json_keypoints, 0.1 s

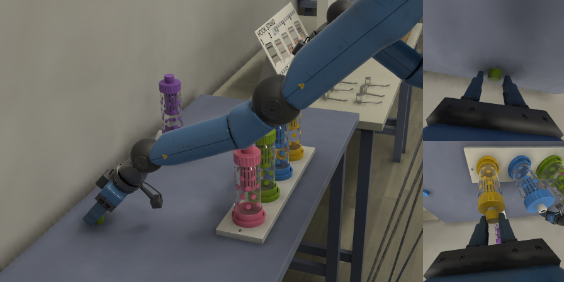R 425 -149 217, 55 10 -83, -18 98 0, 26. L 757 289 23, 65 7 -75, -11 99 0, 44. Base. Camera 2 1284 793, 37 -82 -44, -92 -39 -4
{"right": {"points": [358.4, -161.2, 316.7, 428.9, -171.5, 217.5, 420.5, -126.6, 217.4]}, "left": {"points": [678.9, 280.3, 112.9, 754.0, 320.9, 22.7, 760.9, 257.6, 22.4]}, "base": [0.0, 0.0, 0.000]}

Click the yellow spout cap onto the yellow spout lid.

{"right": {"points": [357.5, -161.2, 316.3, 427.2, -166.7, 217.2, 420.6, -131.4, 217.1]}, "left": {"points": [678.2, 280.3, 112.6, 753.2, 320.9, 22.3, 760.1, 257.6, 22.1]}, "base": [-0.1, 0.0, 0.000]}
